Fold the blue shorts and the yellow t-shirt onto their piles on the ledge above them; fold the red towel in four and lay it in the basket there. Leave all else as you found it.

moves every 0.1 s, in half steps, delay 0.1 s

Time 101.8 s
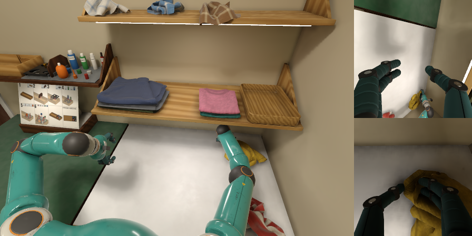C538 R576702451532581550594478474029t500475645i512519646m488523647e559650347 L429644378509577563510436576051t500535646i512467646m488467647e360628363

R505514497t500504500i500495500m500495500
Rt500504500i500495500m500494499
R508512496497500497500t500504500i500495500m500494499
Ri500495500m500494499
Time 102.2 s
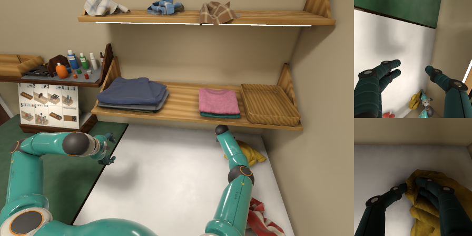C538 R576702451534580549593476474019t500480645i512513647m488519647e559650348 L429644378509577563510436576051t500535646i512467646m488467647e360628363

R505510497t500503501i500495500m500494500
Rt500503501i500495500
Rt500504501i500495500m500494500
Rt500505500i500495500m500493499
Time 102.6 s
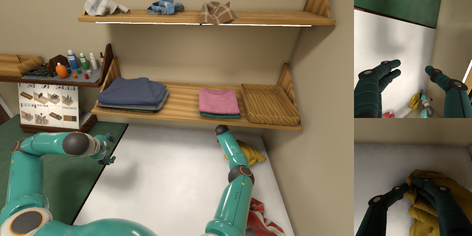C538 R577702451535580549593476474012t500483646i512508647m488517648e559650348 L429644378509577563510436576051t500535646i512467646m488467647e360628363

Rt500506500i500494500m500497499
Rt500506500i500494500
Rt500506500
R501508498t500507499
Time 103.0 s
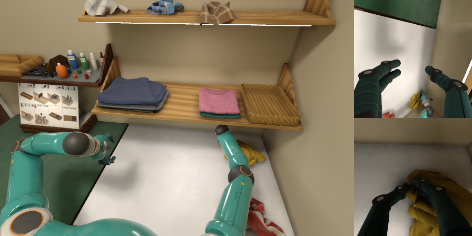C538 R577702450535580549593475474005t500488646i512502647m488516647e559650348 L429644379509577563510436576051t500535646i512467646m488467647e360628363

Rt500505498i500496498m500495498
Rt500515492i500487493m500486495
Rt500525485i500480488m500478491
Rt500529482i500476486m500476489
hold
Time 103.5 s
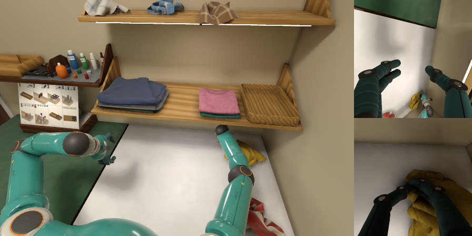C538 R577702450535580548593475474000t500491645i512502647m488512646e558650348 L429644379509577563510436576051t500535646i512467646m488467647e360628363

Rt500526484m500482491
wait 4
R490500500503500505500
R480492496507498511500
R477484494509496515500m500482492
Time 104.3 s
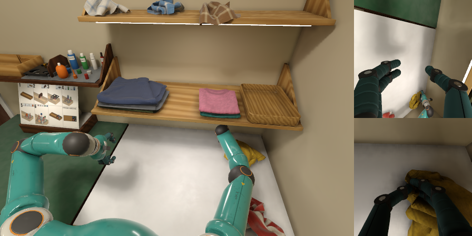C538 R576702450534580549593476474000t500492645i512502647m488510645e559650347 L429644379509577563510436576051t500535646i512467646m488467647e360628363

R477480494510496516500
R472480493512496517500t500524486i500478488m500484493
R468478492510496519500t500518490i500483491m500489495
R468478489510496519500t500512494i500487494m500493498
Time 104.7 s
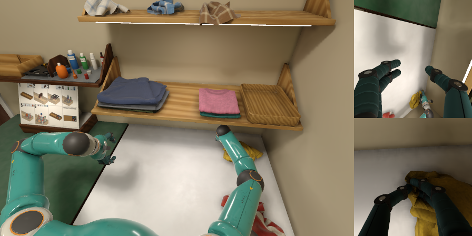C538 R570698449523580556596489475000t500492645i512502647m488509645e567651342 L429644379509577563510436576051t500535646i512467646m488467647e360628363

R466480488512494517500i500488494
R462482487510494516500m500493497
R457480486508492512500m500493497
R450482482505490507500
